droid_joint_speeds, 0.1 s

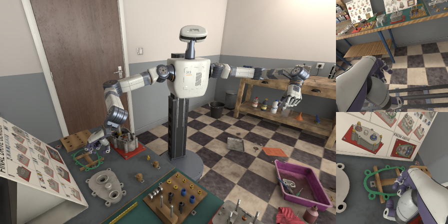R joints 34 77 -38 86 45 -98 109, 436 -658 882, 1 0 -100, -29 -96 0, 14, tips 17 26 106, 17 68 108, 6 44 74, -10 40 66, -21 39 59. L joints 74 73 -63 85 116 -75 -24, 533 380 1025, -19 -24 -95, -77 64 -1, 41, tips 15 -8 124, 15 -85 126, 7 -44 74, -10 -40 66, -22 -39 60. Torso joints 670. Base. Camera 1119 -567 1379, -85 32 -41, 35 94 1

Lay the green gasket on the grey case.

[-0.08, -0.06, -0.04, -0.06, -0.04, 0.11, 0.06, 0.85, 0.000, 0.000, 0.000, 0.000, 0.000, 0.000, 0.000, 0.000, 0.000, 0.000, 0.000, 0.000, 0.000, 0.000, 0.000, 0.00, 0.00, 0.00, 0.00, 0.00, 0.00, 0.00, 0.57, 0.000, 0.000, 0.000, 0.000, 0.000, 0.000, 0.000, 0.000, 0.000, 0.000, 0.000, 0.000, 0.000, 0.000, 0.000, 0.000, 0.000, 0.000, 0.00]
